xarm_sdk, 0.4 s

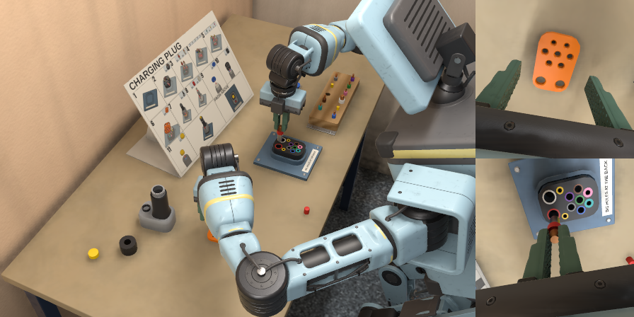R 497 3 122, 0 -1 -100, -99 -12 1, 10. L 502 307 45, 0 -1 -100, 96 27 0, 76. Base. Camera 42 988 1091, 36 -60 -71, -86 -52 0
right.set_servo_cartesian([496.9, 2.6, 122.3, 179.7, -0.5, -83.0])
right.set_gripper_position(80)
left.set_servo_cartesian([501.9, 307.1, 45.2, -180.0, 0.4, 105.7])
left.set_gripper_position(584)
base.move(0.0, 0.0, 0.0)

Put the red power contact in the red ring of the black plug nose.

right.set_servo_cartesian([498.0, 2.4, 107.3, 179.8, -0.4, -83.0])
right.set_gripper_position(1)
left.set_servo_cartesian([501.9, 306.7, 45.6, -180.0, 0.4, 105.7])
base.move(0.0, -0.1, 0.0)
